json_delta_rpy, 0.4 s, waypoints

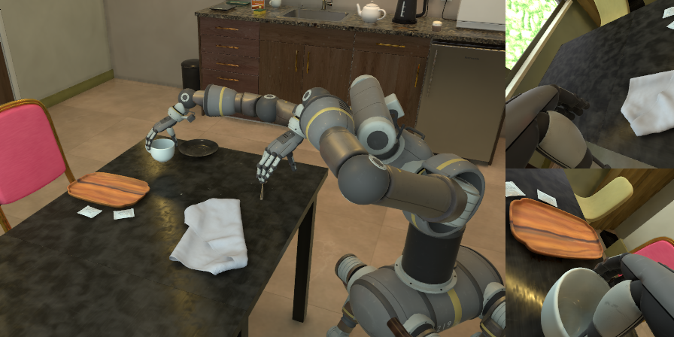R 691 -722 99, 8 -1 -100, 99 -7 8, 81, tips 12 -10 103, 18 90 102, 4 88 105, -10 86 103, -23 86 87. L 564 -77 285, 0 0 -100, -100 0 0, 81, tips 13 10 103, 18 -89 104, 3 -90 105, -11 -90 102, -24 -88 86. Camera 1082 841 865, -39 -79 -48, -90 43 1

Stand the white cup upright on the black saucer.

{"right": {"position": {"x": -80.2, "y": -40.4, "z": 7.2}, "rotation": {"roll": 0.3, "pitch": 0.0, "yaw": -4.3}, "grip": 0.88, "thumb": {"thumb_x": -1.6, "thumb_y": 11.2, "thumb_z": 2.0}, "index": {"index_x": -0.2, "index_y": -3.5, "index_z": 1.3}, "middle": {"middle_x": 0.7, "middle_y": -11.6, "middle_z": 0.1}, "ring": {"ring_x": 0.7, "ring_y": -2.5, "ring_z": 0.7}, "little": {"little_x": -0.1, "little_y": 0.0, "little_z": 0.4}}, "left": {"position": {"x": 0.0, "y": 0.0, "z": -0.2}}}
